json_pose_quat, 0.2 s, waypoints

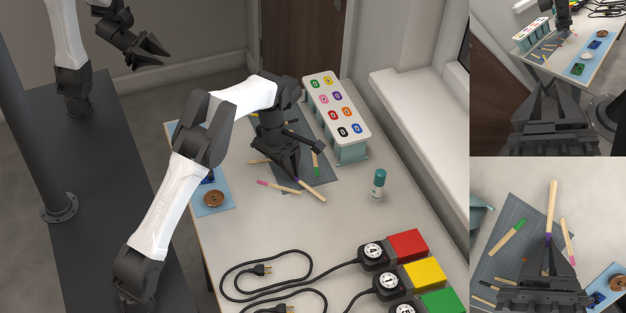R 492 -86 18, 8 -15 -98, -92 -40 -2, 9. L 303 325 128, 61 -68 -41, -78 -60 -18, 27. Camera 79 -955 1171, 20 63 -75, 94 -35 -5
{"right": {"position": [0.492, -0.086, 0.018], "rotation": [0.041, 0.832, -0.548, 0.078], "gripper": 0.009}, "left": {"position": [0.303, 0.325, 0.128], "rotation": [0.170, 0.730, -0.415, 0.515], "gripper": 0.027}}

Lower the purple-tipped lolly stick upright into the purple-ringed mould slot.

{"right": {"position": [0.501, -0.074, 0.042], "rotation": [-0.004, 0.797, -0.590, 0.127], "gripper": 0.004}}
